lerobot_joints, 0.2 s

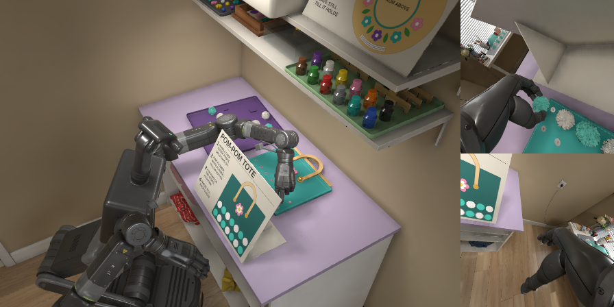R joints 58 111 17 123 118 -94 37, 320 -346 1043, 0 0 -100, 100 0 0, 96, tips 15 -12 123, 21 106 124, 4 106 125, -13 107 122, -28 104 102. L joints 114 26 -76 66 117 -83 -49, 610 69 890, 0 0 -100, 5 100 0, 28, tips 15 -26 124, 24 -69 125, 6 -69 125, -10 -43 56, -22 -42 51. Torso joints 101. Base. Camera 514 -955 2060, -6 73 -68, 100 6 -3
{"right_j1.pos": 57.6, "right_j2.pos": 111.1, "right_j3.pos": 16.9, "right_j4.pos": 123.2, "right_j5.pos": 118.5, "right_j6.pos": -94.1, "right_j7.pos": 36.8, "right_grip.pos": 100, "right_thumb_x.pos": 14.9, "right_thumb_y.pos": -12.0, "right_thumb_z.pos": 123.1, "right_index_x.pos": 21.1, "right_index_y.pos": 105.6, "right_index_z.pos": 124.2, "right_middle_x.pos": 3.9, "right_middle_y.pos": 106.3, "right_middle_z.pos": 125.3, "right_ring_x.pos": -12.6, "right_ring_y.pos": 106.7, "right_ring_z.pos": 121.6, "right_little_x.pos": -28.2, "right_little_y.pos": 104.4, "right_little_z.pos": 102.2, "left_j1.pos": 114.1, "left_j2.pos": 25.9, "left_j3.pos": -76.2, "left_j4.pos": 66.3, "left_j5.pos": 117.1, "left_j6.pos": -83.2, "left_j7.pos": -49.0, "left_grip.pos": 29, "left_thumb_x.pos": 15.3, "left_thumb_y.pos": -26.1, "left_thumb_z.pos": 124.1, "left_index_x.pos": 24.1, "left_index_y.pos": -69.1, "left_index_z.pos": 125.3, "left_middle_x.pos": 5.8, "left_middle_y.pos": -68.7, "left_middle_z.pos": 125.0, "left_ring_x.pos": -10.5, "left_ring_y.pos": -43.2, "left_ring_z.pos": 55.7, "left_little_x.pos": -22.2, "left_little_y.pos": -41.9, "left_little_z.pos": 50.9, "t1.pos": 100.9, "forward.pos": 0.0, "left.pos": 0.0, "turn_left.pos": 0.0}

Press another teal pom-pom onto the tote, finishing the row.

{"right_j1.pos": 57.6, "right_j2.pos": 111.1, "right_j3.pos": 17.0, "right_j4.pos": 123.2, "right_j5.pos": 118.5, "right_j6.pos": -94.1, "right_j7.pos": 36.8, "right_grip.pos": 100, "right_thumb_x.pos": 14.9, "right_thumb_y.pos": -12.0, "right_thumb_z.pos": 123.1, "right_index_x.pos": 21.1, "right_index_y.pos": 105.6, "right_index_z.pos": 124.2, "right_middle_x.pos": 3.9, "right_middle_y.pos": 106.3, "right_middle_z.pos": 125.3, "right_ring_x.pos": -12.6, "right_ring_y.pos": 106.7, "right_ring_z.pos": 121.6, "right_little_x.pos": -28.2, "right_little_y.pos": 104.3, "right_little_z.pos": 102.2, "left_j1.pos": 111.9, "left_j2.pos": 26.6, "left_j3.pos": -76.2, "left_j4.pos": 67.6, "left_j5.pos": 116.1, "left_j6.pos": -82.0, "left_j7.pos": -50.1, "left_grip.pos": 14, "left_thumb_x.pos": 19.2, "left_thumb_y.pos": -56.2, "left_thumb_z.pos": 113.1, "left_index_x.pos": 21.5, "left_index_y.pos": -51.8, "left_index_z.pos": 120.1, "left_middle_x.pos": 5.5, "left_middle_y.pos": -53.7, "left_middle_z.pos": 119.0, "left_ring_x.pos": -10.7, "left_ring_y.pos": -43.5, "left_ring_z.pos": 55.5, "left_little_x.pos": -21.6, "left_little_y.pos": -41.2, "left_little_z.pos": 50.7, "t1.pos": 100.9, "forward.pos": 0.1, "left.pos": -0.1, "turn_left.pos": 0.0}
